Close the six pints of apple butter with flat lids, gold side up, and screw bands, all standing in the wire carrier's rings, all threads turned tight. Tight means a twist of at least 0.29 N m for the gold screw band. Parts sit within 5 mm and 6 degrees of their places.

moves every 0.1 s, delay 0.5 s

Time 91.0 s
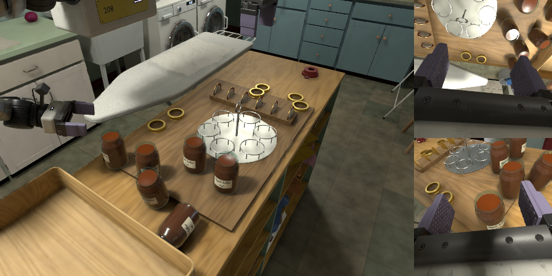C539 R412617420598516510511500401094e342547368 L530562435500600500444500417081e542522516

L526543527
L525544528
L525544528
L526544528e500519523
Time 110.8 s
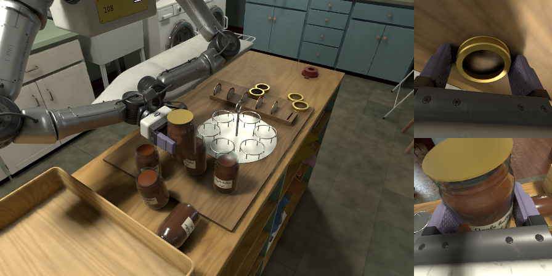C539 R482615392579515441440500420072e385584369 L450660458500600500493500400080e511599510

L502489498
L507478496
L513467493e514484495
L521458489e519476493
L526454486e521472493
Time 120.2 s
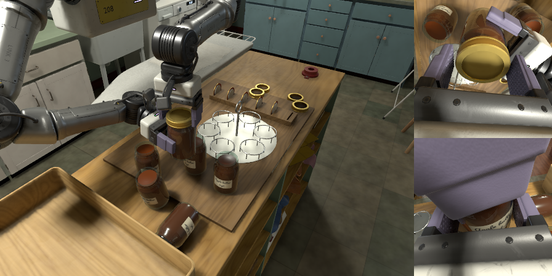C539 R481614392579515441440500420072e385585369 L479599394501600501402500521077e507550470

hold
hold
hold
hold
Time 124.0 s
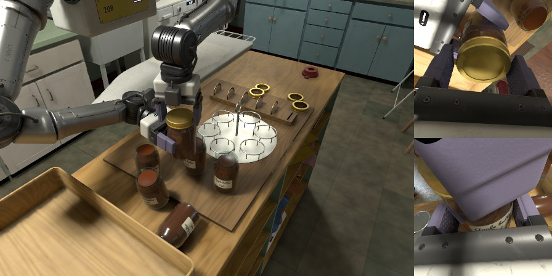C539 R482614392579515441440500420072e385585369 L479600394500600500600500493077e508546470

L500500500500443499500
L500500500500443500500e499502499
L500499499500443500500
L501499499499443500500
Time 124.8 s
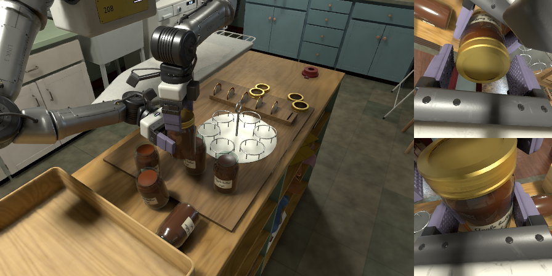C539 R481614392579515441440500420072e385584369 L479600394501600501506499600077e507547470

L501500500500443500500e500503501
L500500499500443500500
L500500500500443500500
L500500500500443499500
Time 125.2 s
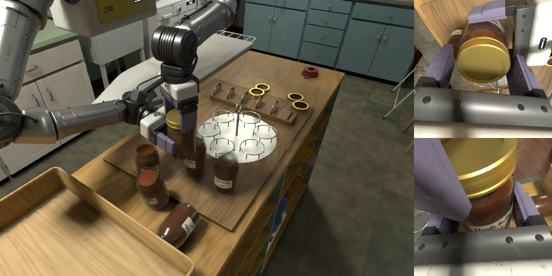C539 R481615393579515441440500420072e385585369 L479600394500600500432500574077e507549470

L501500500499443499500e500503500
L500500500499443500500
L500500500499443500500
L500500500500444500500
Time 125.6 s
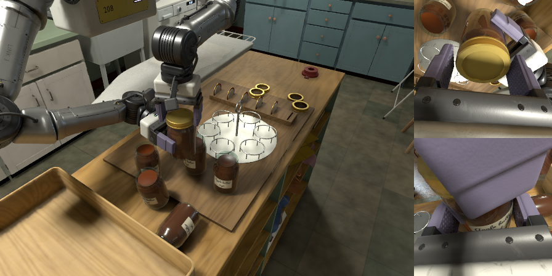C539 R482614392579515441440500420072e385584369 L479600394500600501400500501077e507551470

L500500500500444500500e499504500
L500499499500443500500
L501499500500443499500
L500500500499443499500
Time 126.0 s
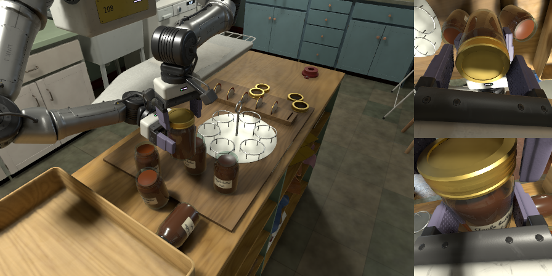C539 R482614392579515441440500420072e385585369 L479600394501600500424501435077e507552471

L500501500499445500500e499507501
L500500500499452500500
L500500500500463500500
L500500500500479500500
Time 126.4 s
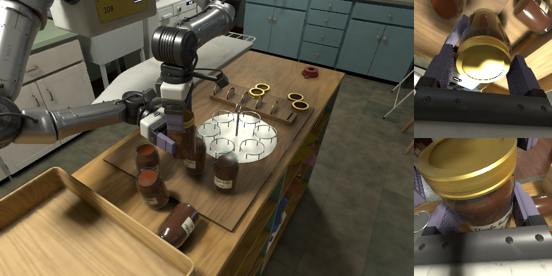C539 R482615392579515441440500420072e385585369 L479600394500600501494501400077e506554471

L500500499500492500500
hold
L500499499500500500480
hold
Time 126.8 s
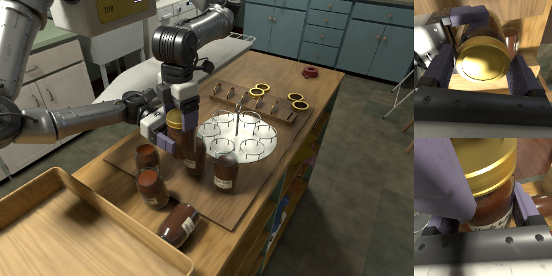C539 R482614392579515441440500420072e385585369 L479600394501600500570500429077e505558471

hold
L500500500
hold
hold
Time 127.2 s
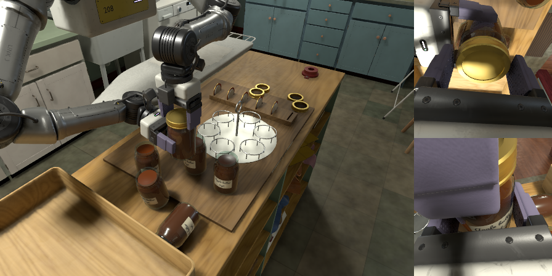C539 R482614392579515441440500420072e385585369 L479600394500600500578500438077e505559471

L500500500500503500500
L500500500500518500500
L500500500500534500500
L501500500500547500500e503491499
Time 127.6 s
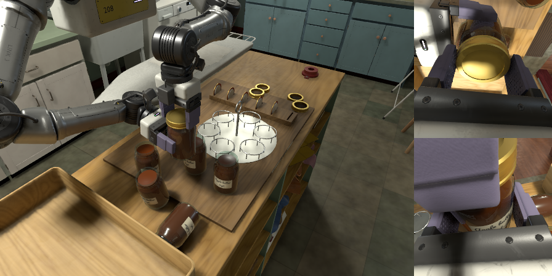C539 R481614392579515441440500420072e385585369 L479599394500600500578500438070e505558471

L501500500501554500500
L501500500501557500500
L500501500501558500500
L500500500500558500500e503491499
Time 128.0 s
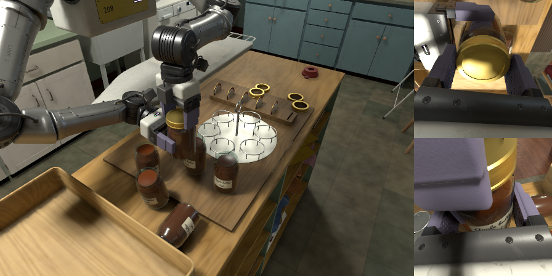C539 R481614393579515441440500420072e385585369 L479600394501600500561500421070e505558471

L501500499501558500500
L501500499501557500500
L500500499501557500500
L500501500500558500500
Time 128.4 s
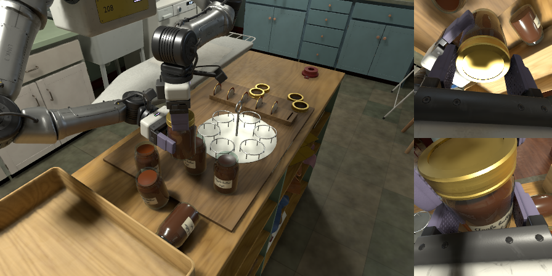C539 R481615393579516441440500420072e385584369 L479600394501600500487500401070e506555471

L500501500500558500500e501492498
L501501500501559500500
L501500500501560500500
L500500500501560500500
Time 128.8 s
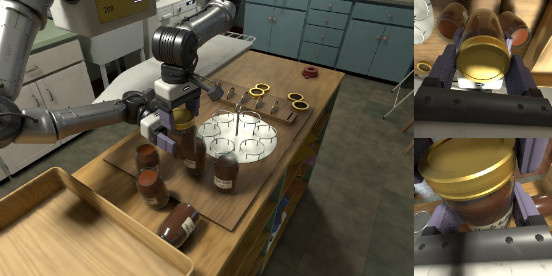C539 R482614392579516441440501420072e385585369 L479600394500600500418501442070e507552471

L499500500500558500500
L500500499500548500500
L500500499500534500500
L500500500500519500500e501495500
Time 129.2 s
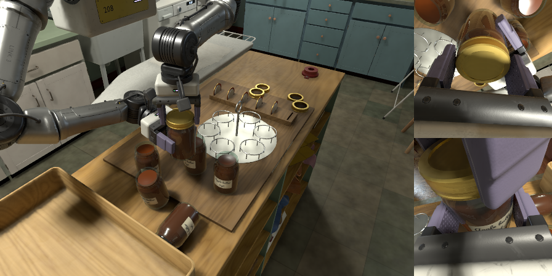C539 R482614392577515439438500422072e386585370 L479600394500600500400500508071e507550470

hold
hold
L500500500500502500500
L500500500500503500500
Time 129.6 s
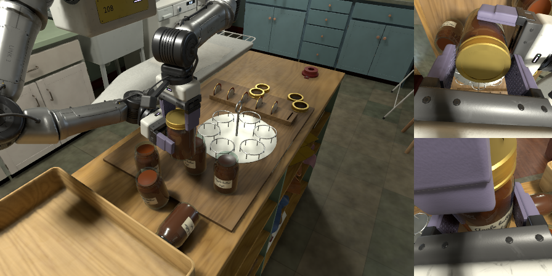C539 R481615392577516439438500422072e385585370 L479600394500600501429500571071e507550470

L500500499500508500500
L501500499500513500500
L501500500500511500500
hold
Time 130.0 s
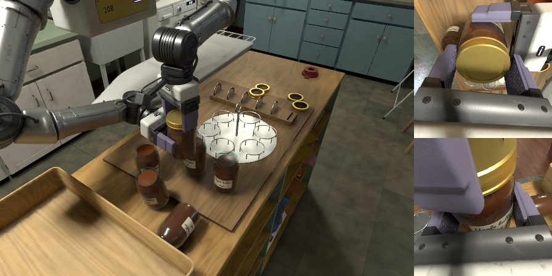C539 R481615392579516440440500420072e385585369 L479600394500600501437500578069e507548470

hold
R500499501500494499500
R501498501500493499500
hold
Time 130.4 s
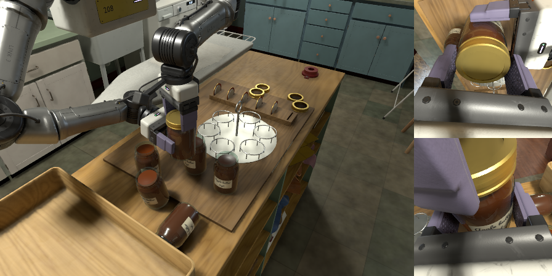C539 R481615392577516438437500422072e386585370 L479600394500600501444500583069e507548470

R501498501
R501499501499498500515
hold
hold
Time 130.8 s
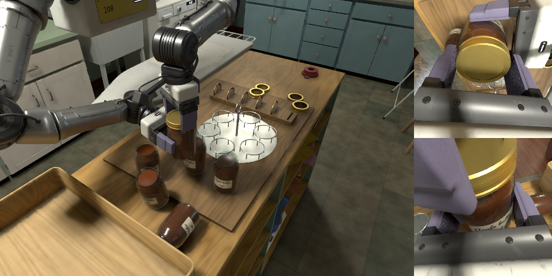C539 R481615392578516439438500421072e385585370 L479600394500600501444500583069e507548470

hold
R499501499
L500497499
hold
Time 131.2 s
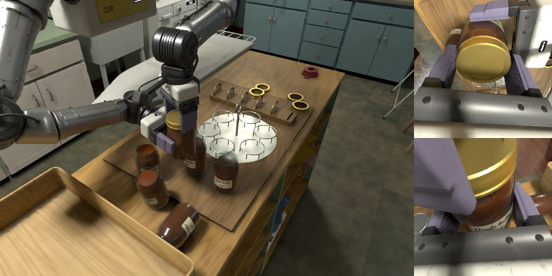C539 R481615392577516438437500422072e386586370 L480600394500600500446500584069e508548470

R497500502
R492500506e497498499 L501497500
R482501512501499500500e491498499 L504496503500498500500
R473501516500497500500 L508493507500496500500
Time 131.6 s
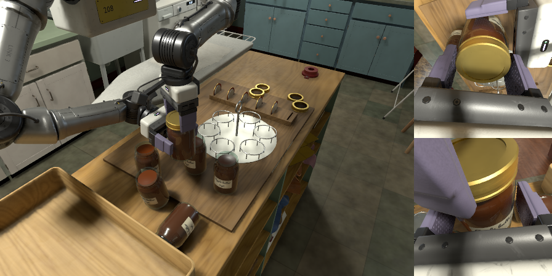C539 R481614392579515440440500420087e385585369 L479601394500600501448500586069e507549470

R463502518500493500500 L517489514500491500500
R457502519500489500500 L524484520500487500500
R452502517500485500500 L532482526500483500500
R451503516500482500500 L534481530500481500500
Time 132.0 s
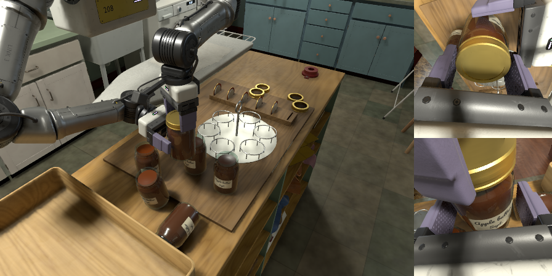C539 R478614395579515441440500420087e383584369 L480600394500600500447500585069e508548471

R453503514500482500500 L537489532500480500500e532493532
R460503512500484500500 L537498531500480500500
R472502509500489500500 L538508532500480500500
R482501505500493500500 L537514532500481500500
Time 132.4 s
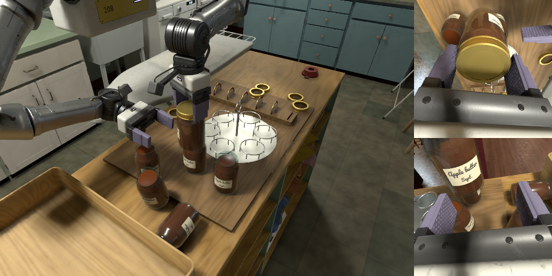C539 R461615403587515453453500412087e368579368 L489595402500600500434500575069e518547478

R492501502 L537518532500481500500
R498500500 L537518531500480500500
R501500500 L537518532500480500500
L537518532500480500500e514508535
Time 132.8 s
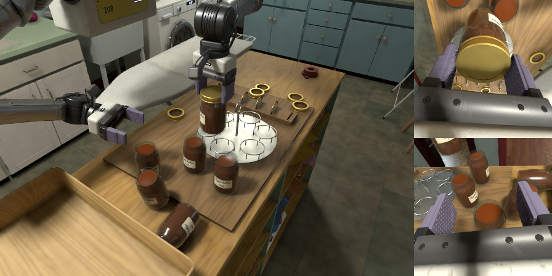C539 R444616408595516473473500404087e353567368 L504594415500600500415500553069e530546493

L536518532500481500500e512507534
L537518531500481500500e510508534
L537518532500480500500e509507535
L536518532500480500500e507507532
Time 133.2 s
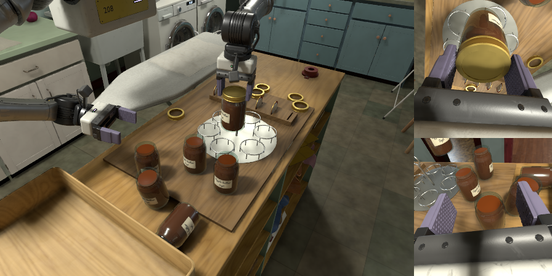C539 R442616408596516476476500403087e352565368 L519603429500600500404500527069e538552508

L534518529500481500500e505506529
L529520525500481500500
L522519518500482500500
L514518511500485500500
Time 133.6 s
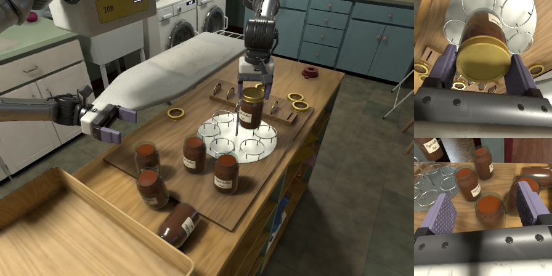C539 R442616408596516476476500403087e352565368 L534611442500600500400500499069e542555523

L506513504500489500500
L502508502500493500500
L500502500
L501499500
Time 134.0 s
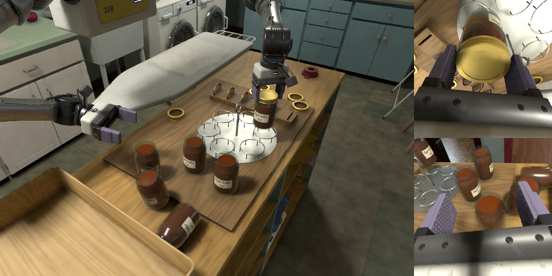C539 R442616408596516476476500403087e352565368 L546620453500600500404500472069e543559533

hold
hold
L500500500
L501504500
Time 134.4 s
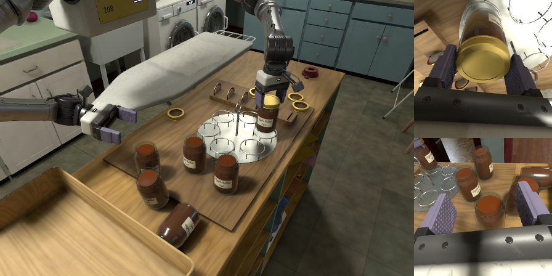C539 R442616408596516476476500403087e352565368 L548625454500600500408500461069e543561534

L501510500
L500514500
L500515500
L500514499
L501509499
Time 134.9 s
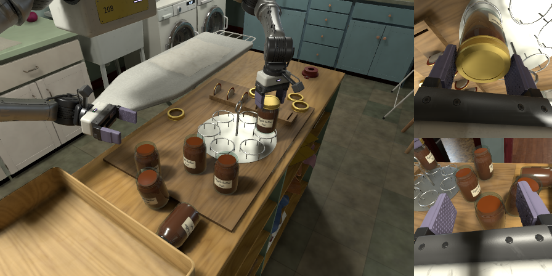C539 R442616408596516476476500403087e352565368 L548626454500600500408500461069e542562534

L500504500
L500500500
hold
hold
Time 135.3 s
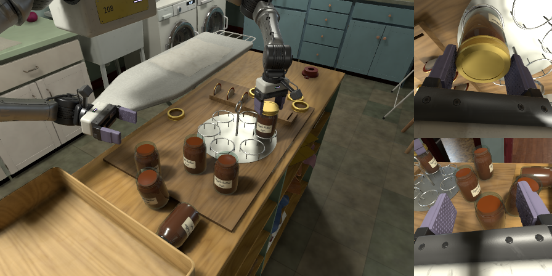C539 R442616408596516476476500403087e352565368 L548633454500600500408500461069e541565533

L500501500500500500510
hold
hold
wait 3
L501498500
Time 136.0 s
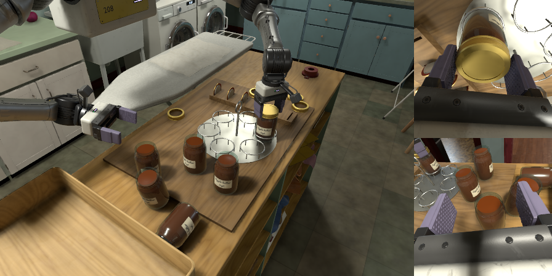C539 R442616408596516476476500403087e352565368 L548634454500600500408500461069e541566533

L500494500
L500484500500498500500
L500474501500497500500
L502467505500495500500e507481509
L505467513500492500500
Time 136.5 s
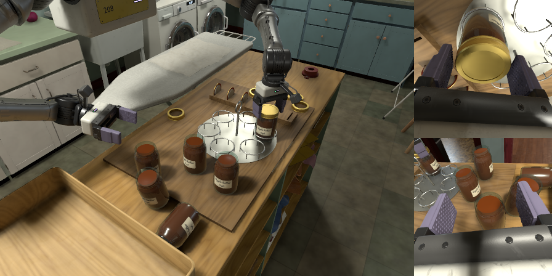C539 R442616408596516476476500403087e352565368 L548634454500600500408500461079e541566533

L508474525500489500500
L511485537500488500500
L514494544500487500500
L515501548501487500500
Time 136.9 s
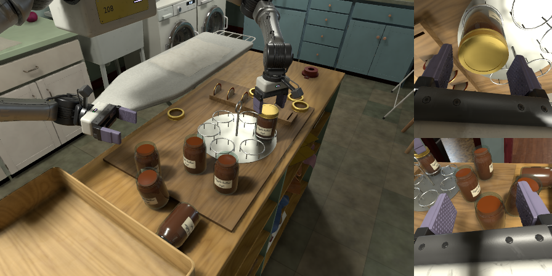C539 R442616408596516476476500403087e352565368 L548626454500600500409500458079e543562535

L514510546501487501500
L512520541500487501500e495502534
L511530533500487500500
L509540526500487500500
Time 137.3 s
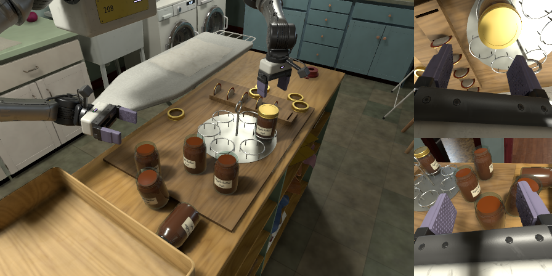C539 R442616408596516476476500403087e352565368 L551617464500600500415500447079e544558544

L506543520500488500500
L504538515500489500500
L503528509500491499500
L502518504500494499500
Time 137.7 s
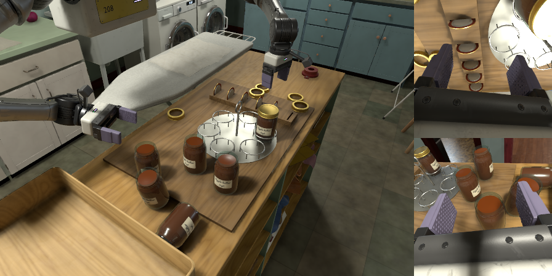C539 R442616408596516476476500403087e352565368 L557621482500600500427500432079e543558561

L500509501500497500500
L500503500
hold
hold
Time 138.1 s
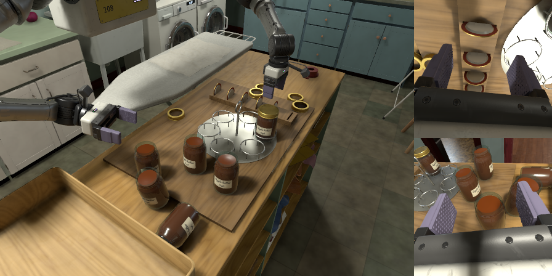C539 R442616408596516476476500403087e352565368 L560639492500600500442500419079e540565566

hold
hold
hold
hold
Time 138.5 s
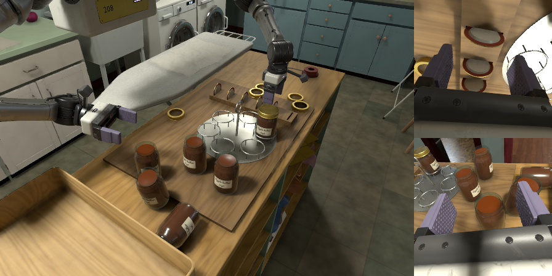C539 R442616408596516476476500403087e352565368 L560642492500600500445500417079e539566566

R502505500
R504512499
R507523498e513515500
R510533497
R513542496 L500504500
R514547497 L500508501
R514545497 L499517501e499504495
R514538496 L499523500
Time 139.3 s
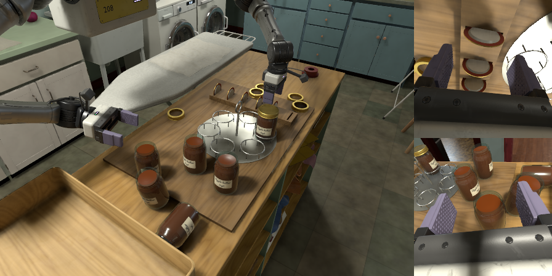C539 R443621408596516476476500403087e354569368 L560642492500600500445500417079e539566566

R513528496 L500524500
R510520497 L499520500
R507511498 L500513500
R504506499 L500507500
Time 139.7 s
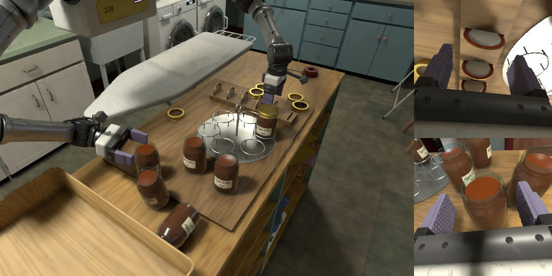C539 R449639407596515476476500403087e362580371 L560646493500600500445500417079e539568565

R502502499
hold
L500500500
R500500500500500500472 L500500499500500500472
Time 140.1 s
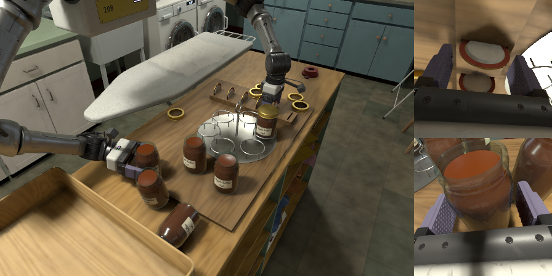C539 R453648405596515476476500403087e367586373 L560654493500600500445500417079e538571563

hold
L500500500
hold
hold
hold
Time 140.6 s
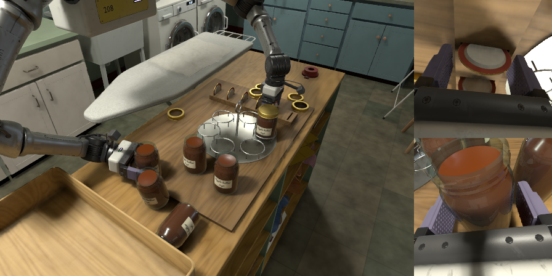C539 R454649405596516476476500403087e368586373 L560655493500600500445500417079e538572562

hold
hold
hold
hold
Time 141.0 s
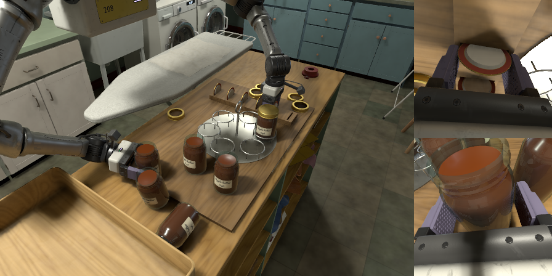C539 R454649405596515476476500403075e368586373 L560655493500600500445500417063e538572562

R500496500 L500496500
R500492501 L500492500
R503485504 L500484500499499501500
R507480510e503495496 L500478499498498502500
R514474521499499499500e508500498 L500471499497495505500
R519473531e513507501 L498468497495492508500
